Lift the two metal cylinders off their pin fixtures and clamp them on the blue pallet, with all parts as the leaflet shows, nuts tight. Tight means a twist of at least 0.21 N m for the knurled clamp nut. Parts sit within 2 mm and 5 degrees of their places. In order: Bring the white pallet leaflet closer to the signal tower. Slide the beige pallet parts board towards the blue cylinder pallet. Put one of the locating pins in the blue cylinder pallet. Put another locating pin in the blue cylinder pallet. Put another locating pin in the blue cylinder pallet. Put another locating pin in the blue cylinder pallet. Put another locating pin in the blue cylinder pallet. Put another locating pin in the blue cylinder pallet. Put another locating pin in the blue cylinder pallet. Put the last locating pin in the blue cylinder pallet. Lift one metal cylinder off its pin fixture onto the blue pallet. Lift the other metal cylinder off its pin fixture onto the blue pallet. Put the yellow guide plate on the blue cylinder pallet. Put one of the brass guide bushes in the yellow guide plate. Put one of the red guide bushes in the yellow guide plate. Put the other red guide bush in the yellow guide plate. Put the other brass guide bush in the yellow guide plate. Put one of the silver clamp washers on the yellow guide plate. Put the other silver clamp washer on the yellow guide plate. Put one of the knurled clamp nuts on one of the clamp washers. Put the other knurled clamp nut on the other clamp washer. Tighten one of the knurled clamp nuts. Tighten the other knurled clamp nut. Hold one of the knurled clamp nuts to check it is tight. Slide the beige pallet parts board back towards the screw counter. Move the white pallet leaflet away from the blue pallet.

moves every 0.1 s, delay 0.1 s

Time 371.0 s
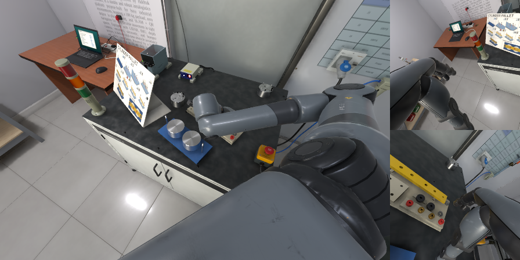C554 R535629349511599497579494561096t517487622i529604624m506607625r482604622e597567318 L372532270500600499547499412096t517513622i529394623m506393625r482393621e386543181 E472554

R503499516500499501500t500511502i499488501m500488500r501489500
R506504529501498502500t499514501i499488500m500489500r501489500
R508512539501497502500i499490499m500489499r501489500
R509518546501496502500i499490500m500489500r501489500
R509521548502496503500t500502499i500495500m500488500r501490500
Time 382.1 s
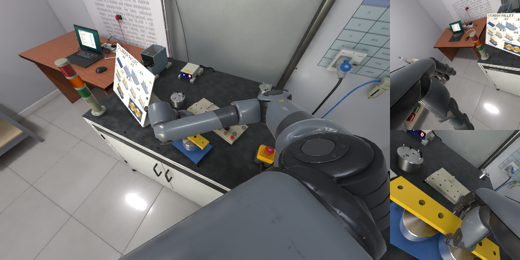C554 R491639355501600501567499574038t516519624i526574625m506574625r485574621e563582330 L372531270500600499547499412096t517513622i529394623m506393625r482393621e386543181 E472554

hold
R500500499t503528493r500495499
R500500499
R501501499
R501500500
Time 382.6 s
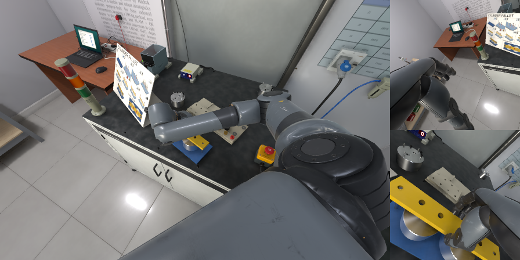C554 R491640355501600501567499574038t516519624i526574625m506574625r485574621e563583330 L372532270500600499547499412096t517513622i529394623m506393625r482393621e386543181 E472554

R501500501
R500500501
R500500500
R499500499
hold
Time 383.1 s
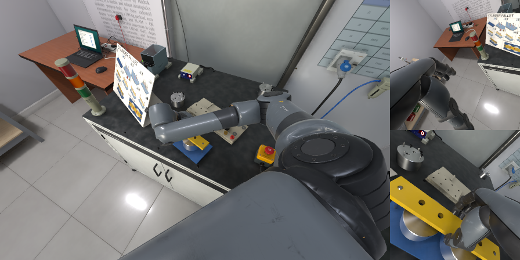C554 R491641355501600501567499574038t516519624i526574625m506574625r485574621e563583330 L372532270500600499547499412096t517513622i529394623m506393625r482393621e386543181 E472554

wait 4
R500500500
R500502500
R500503500
R500499500
hold
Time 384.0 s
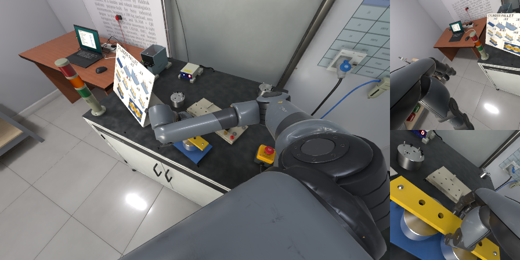C554 R490642355501600501567499574038t516519624i526574625m506574625r485574621e563584330 L372531270500600499547499412096t517513622i529394623m506393625r482393621e386543181 E472554

R500499500
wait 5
R500500500
hold
R501500501
hold
R500500501t504528492i499485497r500496499
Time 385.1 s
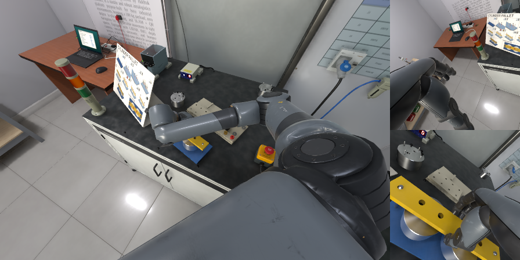C554 R491642355501600501567499574038t516519624i526573625m506574625r485574621e563584330 L372531270500600499547499412096t517513622i529394623m506393625r482393621e386543181 E472554

hold
R499501500
R499500499
R500500499
hold
R501500500
hold
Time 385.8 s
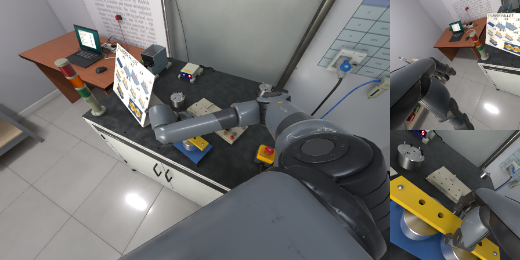C554 R491642355501600501567499574038t517519624i526574625m506574625r485574621e563584329 L372532270500600499547499412096t517513622i529394623m506393625r482393621e386543181 E472554

R501500501
hold
R500500500
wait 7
R501500499
hold
R501499500
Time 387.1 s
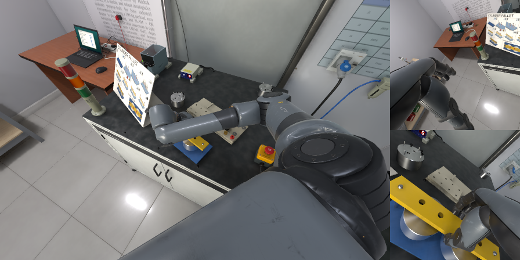C554 R491642355501600501567499575038t517519624i526574625m506574625r485574621e563584329 L372532270500600499547499412096t517513622i529394623m506393625r482393621e386543181 E472554

R500498501
R500499501500500500500
R499500501
R499501500
hold
R499500499
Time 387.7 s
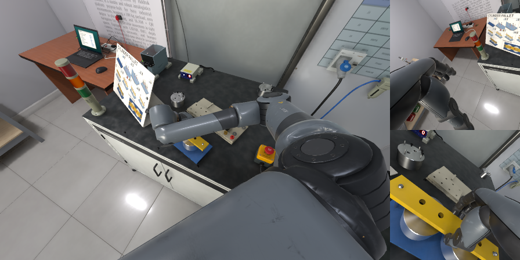C554 R491642355501600501567499575038t517519624i526574625m506574625r485574621e563584330 L372531270500600499547499412096t517513622i529394623m506393625r482393621e386543181 E472554

R500500499
R501500499
hold
R501499500
R500500500
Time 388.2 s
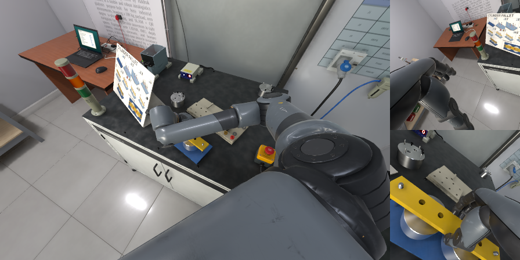C554 R491643355501600501566499575038t517519624i526574625m506574625r485574621e563584329 L372532270500600499547499412096t517513622i529394623m506393625r482393621e386543181 E472554

Rt502528492r499497500
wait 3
R500498500
hold
R500499500
R500501500
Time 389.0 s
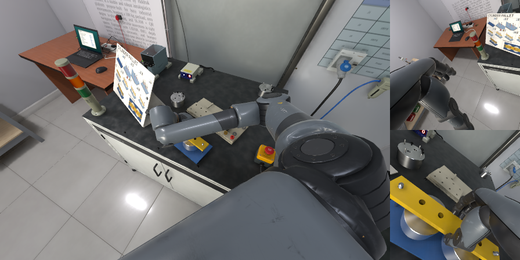C554 R491643355501600501567499575038t517519623i526574625m506574625r485574621e563584329 L372531270500600499547499412096t517513622i529394623m506393625r482393621e386543181 E472554

R500502499
R500501499
hold
hold
R500502500t501520496i500489498m500493498r500497499
Rt500506499i500497499m500498499r500499500
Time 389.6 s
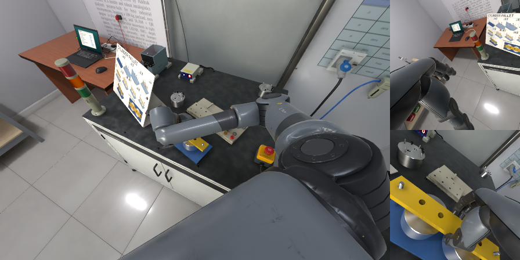C554 R491644355501600501567499575038t517519623i526574625m506574625r485574621e563585329 L372532270500600499547499412096t517513622i529394623m506393625r482393621e386543181 E472554

Rt500499500i500501500m500501500r500501500
R500501500t500499500i500501500m500501500r500502500
Rt500499500i500502500m500502500r500502500
R500499500t500498500i500502500m500503500r500503500
R501494500t500494500i501506500m500506500r499506500
R502489500t500493500i501507500m500506500r499506500
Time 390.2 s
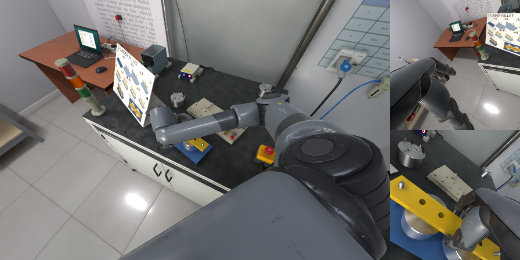C554 R491644355501600501567499575044t517517624i526577625m506577625r485577621e563585329 L372532270500600499547499412096t517513622i529394623m506393625r482393621e386543181 E472554

R509485501t500495500i500505500
R517484503t500498500
R524487504
R527491505
R519497503
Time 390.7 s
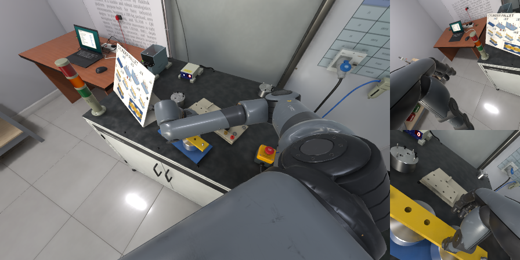C554 R497637356500600501567499575056t516510624i527583625m506583625r484583621e570581329 L372532270500600499547499412096t517513622i529394623m506393625r482393621e386543181 E472554

hold
R500500500
hold
hold
Rt500498501i500503501m500495498r500499500
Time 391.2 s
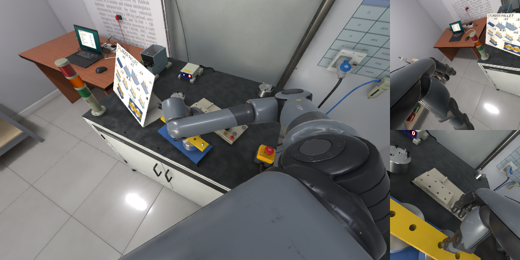C554 R502636357500600501567499575056t516510624i527583625m506583625r484583621e574579328 L372532270500600499547499412096t517513622i529394623m506393625r482393621e386543181 E472554

Rt500491501i501511501m500482490r501485495
Rt501483500i502518500m500468473r503465479
Rt501480498i502517499m500468461r503462459
Ri501511498m500480463r501474452
Rt500492498r500491467
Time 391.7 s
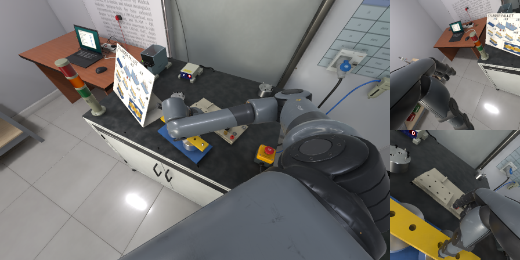C554 R502636357501600501567499575065t517495624i529601625m506551599r487549600e574579328 L372531270500600499547499412096t517513622i529394623m506393625r482393621e386543181 E472554

hold
Rm500500496r500500496
R502500500t500502501i500497501m500500498e500495502
R508498501500503500500t500508502i499492501e505495500
R516497502500507500500t500512502i499488501e510496497
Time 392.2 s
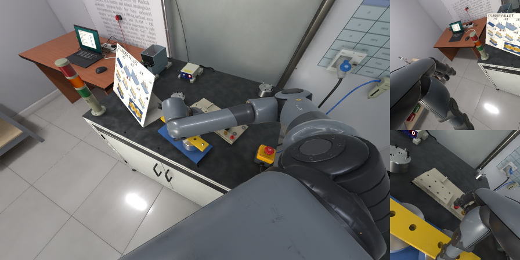C554 R502636357501600501567499575071t517487622i529604624m506544575r487540567e574579328 L372531270500600499547499412096t517513622i529394623m506393625r482393621e386543181 E472554

R527501503500512500500t500513501i499488499
R537507505500515499500i499490494
R541511506500517499500t500506500i499489488
R542513506500517499500i500488486
R542514506500517499500t499501496i499489489e520494490
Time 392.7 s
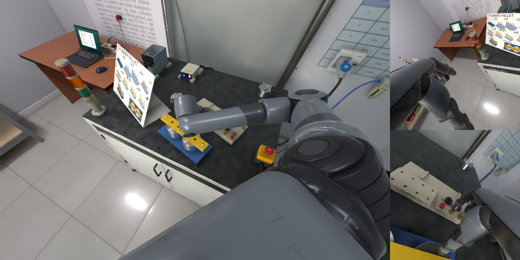C554 R517638359501600501582499558044t517503625i527584620m506544575r487540567e583577324 L372532270500600499547499412096t517513622i529394623m506393625r482393621e386543181 E472554

R541516506500518499500t500506492i499490495e518493491
R541518505500518499500t500511484i499491498
R539521505501516499500t500510486i499495500
R532522504501513499500t500509491i500497500
R522521503500509500500t500510497
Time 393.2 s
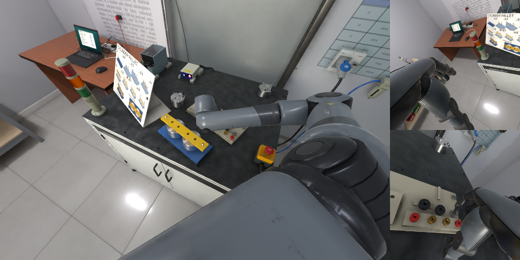C554 R540648362503600501596497529026t517514611i526569609m506544575r487540567e593575319 L372532270500600499547499412096t517513622i529394623m506393625r482393621e386543181 E472554

R511519501500505500500t500501499i500497499
R504515500t500504499i499493498m500500498r500500498
R500508500t500502500i500501500m500499500r500501500
Rm500500501r500500501
Rt500503500i500504501m500500501r500500501
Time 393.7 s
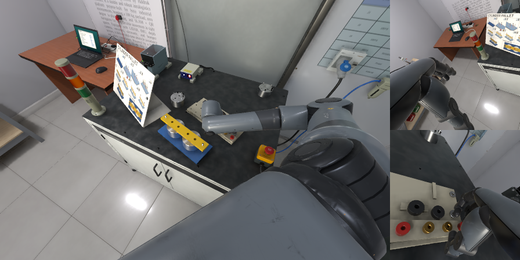C554 R546656362503600501598497520016t517522607i526564608m506544574r487540566e593578317 L372532270500600499547499412096t517513622i529394623m506393625r482393621e386543181 E472554

hold
hold
R500502500
R500504500
R500506500
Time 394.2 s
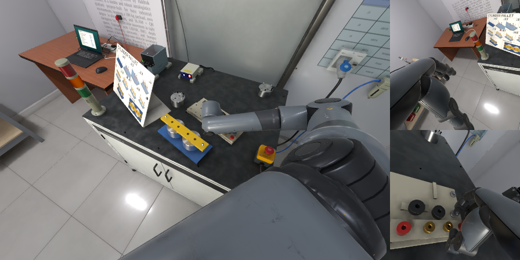C554 R546657363503600501598497521015t517525607i526568609m506544575r487540567e593578317 L372532270500600499547499412096t517513622i529394623m506393625r482393621e386543181 E472554

R500506500
R500506500
R500506500
R500506500
R500505500
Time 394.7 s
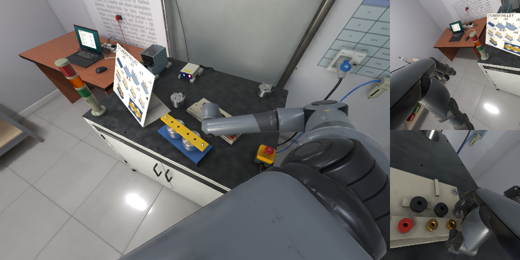C554 R546660363503600501598497521015t517525607i526568609m506544575r487540567e592580317 L372532270500600499547499412096t517513622i529394623m506393625r482393621e386543181 E472554

R500505500
R500506500
R500506499
R500504499
hold
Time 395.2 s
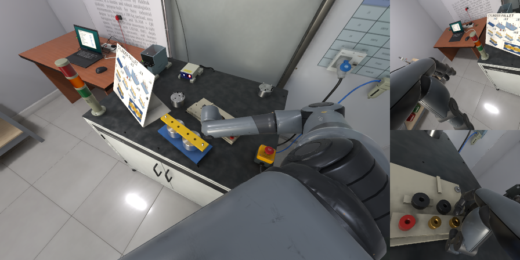C554 R545663362503600501598497521015t517525607i526568609m506544575r487540567e591581316 L372532270500600499547499412096t517513622i529394623m506393625r482393621e386543181 E472554

hold
Rt500502500i500498500
Rt500505500i500495500
hold
Ri500495500
Ri500495500
Rt500501500i500498500
Rt500499499i500499499
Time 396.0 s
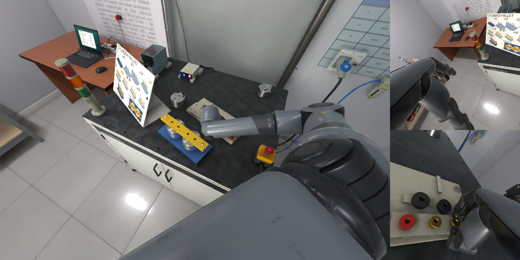C554 R546663362503600501598497521007t517529608i525562609m506544575r487540567e591581316 L372532270500600499547499412096t517513622i529394623m506393625r482393621e386543181 E472554

R500501500t501503498i500496497m500500498r500500498
Rt501507497i499492496m500500497r500500497
R500501500t501508497m500500497
R500501500t501508497i499491496m500500497r500500497
R500502500t501508497m500500497r500500497
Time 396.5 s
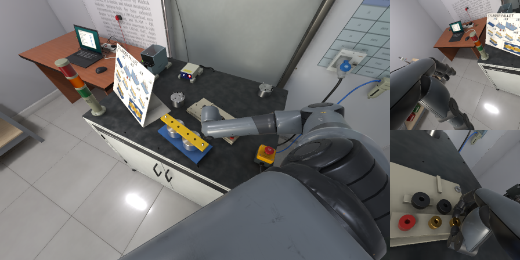C554 R546664363503600501598497521006t517530606i525561608m506544572r487540564e591582316 L372532270500600499547499412096t517513622i529394623m506393625r482393621e386543181 E472554

Rm500500497
Rm500500497r500500497
R500501500m500500497
hold
Rm500500497r500501497
hold
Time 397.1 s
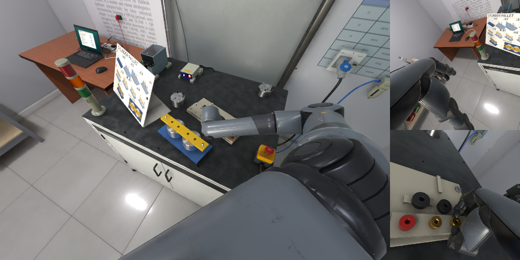C554 R546664363503600501598497520005t517531606i525561608m506544567r487540560e591582316 L372532270500600499547499412096t517513622i529394623m506393625r482393621e386543181 E472554

hold
R500495500t502508498i499491496m500501498r500501499
R499489500
R498480500500499500500
R493474500500497500500
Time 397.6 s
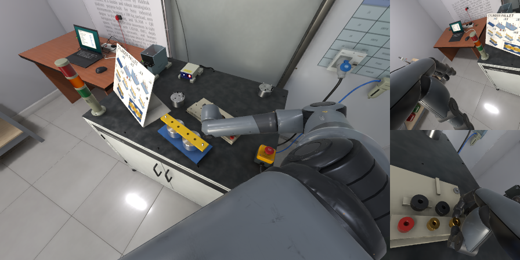C554 R545661362503600501598497521005t517531607i525561609m506545564r487542557e592581316 L372532270500600499547499412096t517513622i529394623m506393625r482393621e386543181 E472554

R481473502500492500500
R468474503500487500500
R461480503500484500500
R460485504500483500500
R460489504500482500500e480501513
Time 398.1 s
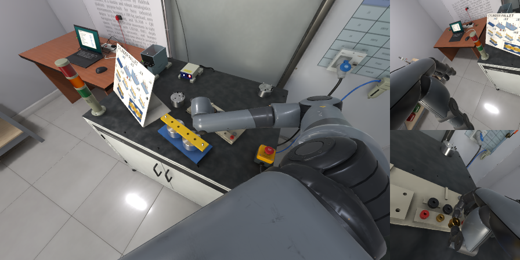C554 R534649364503600501593497537005t517531607i525560609m506545563r487542557e589579320 L372531270500600499547499412096t517513622i529394623m506393625r482393621e386543181 E472554

R460491503500482500500e480500513
R461492503500482500500
R461492503500483501500
R460491503500483501500
R460491503500482500500
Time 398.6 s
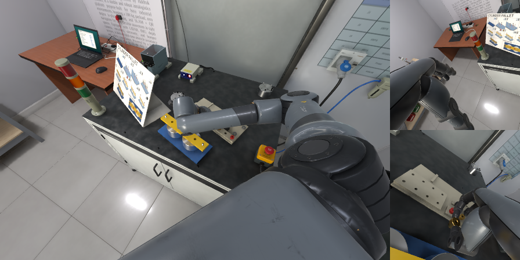C554 R510643366502600502574497568005t517531607i525560609m506545563r487542557e578580326 L372531270500600499547499412096t517513622i529394623m506393625r482393621e386543181 E472554

R460492503500482500500
R461492503500483501500e479496509
R461493503500483501500e479495509
R461493503501483501500e479497507
R465496502500484501500e481498505
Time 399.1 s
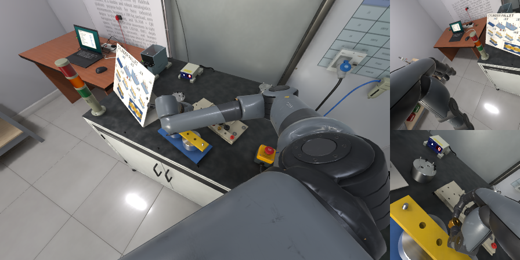C554 R489639368502600502548497588005t517531607i525560609m506545563r487542557e566579331 L372531270500600499547499412096t517513622i529394623m506393625r482393621e386543181 E472554

R471499502500487501500
R482504501500492500500
R490508500500495500500
hold
R500502500
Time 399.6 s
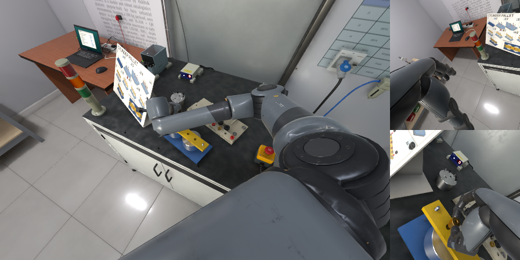C554 R477640369502600502532497595005t517531607i525560609m506545563r487542557e558579333 L372532270500600499547499412096t517513622i529394623m506393625r482393621e386543181 E472554

hold
R500500500
R500500500501500501500
R500500499503500500500
R500500499504500499500
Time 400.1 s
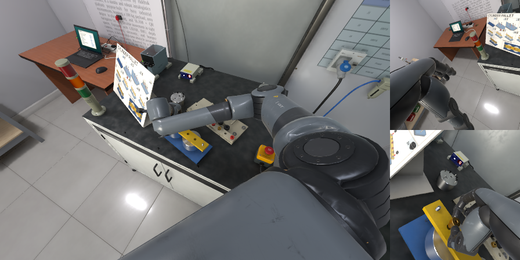C554 R477641369501600503531497595005t517531607i525560609m506545563r487542557e558580332 L372532270500600499547499412096t517513622i529394623m506393625r482393621e386543181 E472554

R500502499503500499500
R500504499
R500505500
R500505500
R500506500
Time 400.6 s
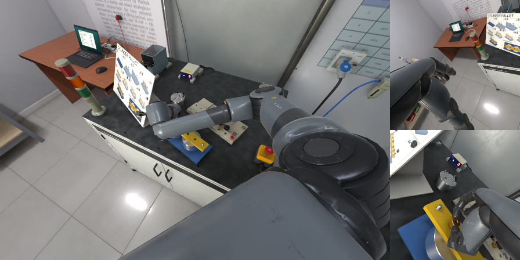C554 R477642369502600507531493595005t517531607i525560609m506545563r487542557e557581332 L372532270500600499547499412096t517513622i529394623m506393625r482393621e386543181 E472554

R501507499
R501499500
hold
hold
R500500500
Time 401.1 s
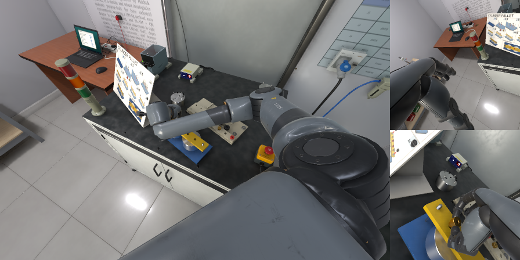C554 R477643369502600507531493595005t516531607i525560608m506545563r487542557e557581332 L372532270500600499547499412096t517513622i529394623m506393625r482393621e386543181 E472554

hold
hold
R500499500500500499500
R500498500498500497500
R499497500496500495500
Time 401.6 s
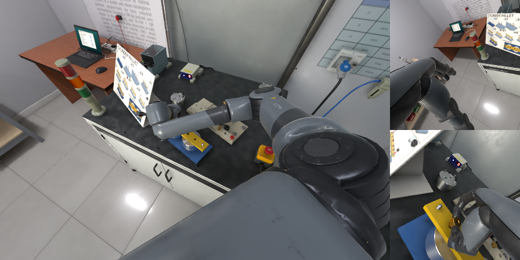C554 R477642369503600506531493595005t516531607i525560608m506545563r487542557e557581332 L372532270500600499547499412096t517513622i529394623m506393625r482393621e386543181 E472554

R499497500496500494500
R499499500497500494500
R500502500
R501504500499500499500
R501505500
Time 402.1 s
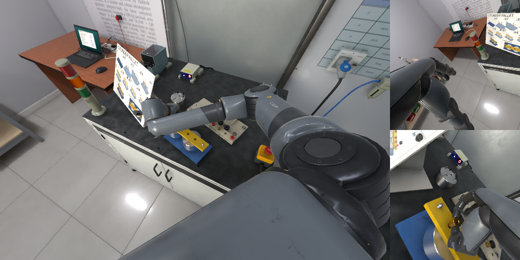C554 R477642368511599501531495595005t516531607i525560608m506545563r487542557e553580333 L372532270500600499547499412096t517513622i529394623m506393625r482393621e386543181 E472554

R500504500
R500504499
R500506500
R500505500
R500504500
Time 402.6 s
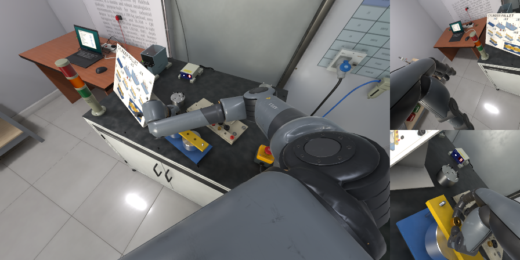C554 R477645368511599500531496595005t516531607i525560608m506545563r487542557e553581332 L372532270500600499547499412096t517513622i529394623m506393625r482393621e386543181 E472554

hold
R500500500
hold
hold
hold
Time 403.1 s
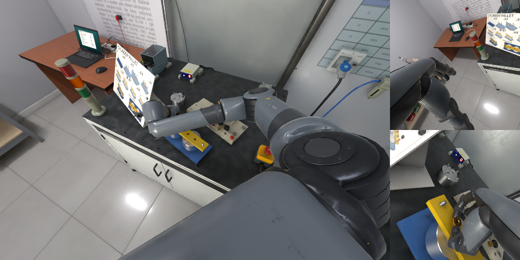C554 R477645368511599500531496595005t516531607i525560608m506545563r487542557e553582332 L372532270500600499547499412096t517513622i529394623m506393625r482393621e386543181 E472554

hold
hold
hold
R501502500
R501503500t504508497r500501500
hold
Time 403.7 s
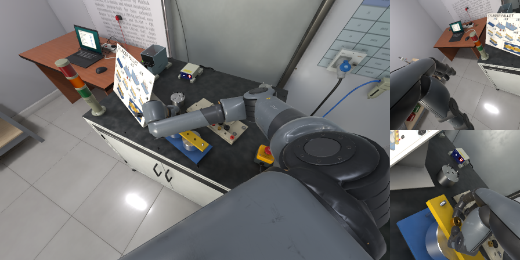C554 R477645368511599501531496595005t516531607i525560608m506545563r487542557e553582332 L372532270500600499547499412096t517513622i529394623m506393625r482393621e386543181 E472554

hold
hold
Rt502507498i499493497
Rt501503499i500497499
R500502501t500499500i500501500
R500500500
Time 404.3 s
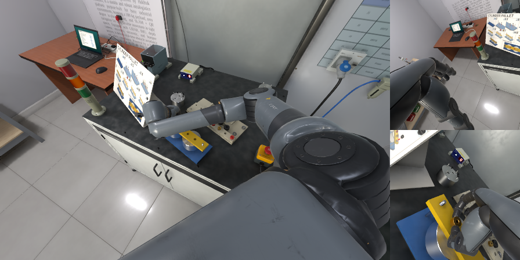C554 R477645368511599501531496595005t517531606i525560608m506545563r486543557e553582332 L372532270500600499547499412096t517513622i529394623m506393625r482393621e386543182 E472554

R500496500t500498500i500502500
R502491501t500497501i500502500
R508486502t500495501i500505500m500500501
R516485503t500495500i500506500m500499505r500498504
R532494506500500502500t500498500m500498507r500497507
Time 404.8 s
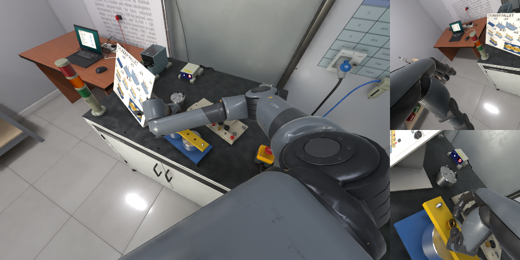C554 R478643368511599500531496595010t517528607i525563608m506545563r486543557e555580332 L372532270500600499547499412096t517513622i529394623m506393625r482393621e386543181 E472554

R545505508501500503500m500499508e544491494
R552512510501500503500m500500506r500499505e547489491
R552514510500500503500t501500500m500501504r500500504e545487488
R551515509e542486486
R550515509500500502500
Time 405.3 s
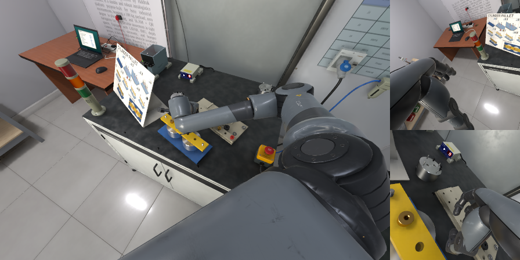C554 R501644373507600502531496595015t517525607i526568608m506544573r487540565e576575329 L372532270500600499547499412096t517513622i529394623m506393625r482393621e386543181 E472554

R549516509501500503500m500500501
R547516509501501503500
R541516507500501502500
R531515505500500502500
R519514503
